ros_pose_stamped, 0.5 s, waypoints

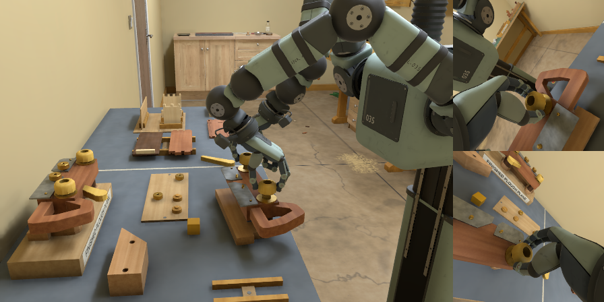R 409 -123 978, 0 0 -100, 90 -45 0, 34, tips 12 15 104, 20 63 106, 5 61 105, -9 36 47. L 411 36 979, 1 0 -100, 96 -28 1, 35, tips 14 -15 105, 20 -64 106, 5 -62 106, -9 -36 47. Base. Camera 675 746 1357, -22 -90 -37, -97 24 0
right_pose: {position: {x: 0.4088, y: -0.1227, z: 0.9785}, orientation: {x: -0.850, y: -0.526, z: 0.000, w: 0.000}}
right_gripper: {position: 0.0344}
right_thumb: {thumb_x: 0.0120, thumb_y: 0.0151, thumb_z: 0.1045}
right_index: {index_x: 0.0200, index_y: 0.0630, index_z: 0.1057}
right_middle: {middle_x: 0.0048, middle_y: 0.0612, middle_z: 0.1051}
right_ring: {ring_x: -0.0088, ring_y: 0.0359, ring_z: 0.0472}
left_pose: {position: {x: 0.4113, y: 0.0365, z: 0.9789}, orientation: {x: 0.801, y: 0.599, z: 0.003, w: 0.002}}
left_gripper: {position: 0.0348}
left_thumb: {thumb_x: 0.0144, thumb_y: -0.0154, thumb_z: 0.1047}
left_index: {index_x: 0.0200, index_y: -0.0639, index_z: 0.1057}
left_middle: {middle_x: 0.0053, middle_y: -0.0617, middle_z: 0.1060}
left_ring: {ring_x: -0.0089, ring_y: -0.0361, ring_z: 0.0473}
base: {forward: 0.0000, left: 0.0000, turn_left: 0.000}

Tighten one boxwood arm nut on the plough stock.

right_pose: {position: {x: 0.4099, y: -0.1235, z: 0.9777}, orientation: {x: -0.863, y: -0.505, z: 0.001, w: -0.001}}
right_gripper: {position: 0.0465}
right_thumb: {thumb_x: 0.0130, thumb_y: 0.0081, thumb_z: 0.1046}
right_index: {index_x: 0.0203, index_y: 0.0694, index_z: 0.1057}
right_middle: {middle_x: 0.0049, middle_y: 0.0685, middle_z: 0.1050}
right_ring: {ring_x: -0.0088, ring_y: 0.0354, ring_z: 0.0497}
left_pose: {position: {x: 0.4118, y: 0.0366, z: 0.9791}, orientation: {x: 0.814, y: 0.581, z: 0.003, w: 0.002}}
left_gripper: {position: 0.0469}
left_thumb: {thumb_x: 0.0132, thumb_y: -0.0088, thumb_z: 0.1042}
left_index: {index_x: 0.0199, index_y: -0.0702, index_z: 0.1052}
left_middle: {middle_x: 0.0053, middle_y: -0.0692, middle_z: 0.1052}
left_ring: {ring_x: -0.0089, ring_y: -0.0356, ring_z: 0.0498}
base: {forward: 0.0000, left: -0.0001, turn_left: 0.000}
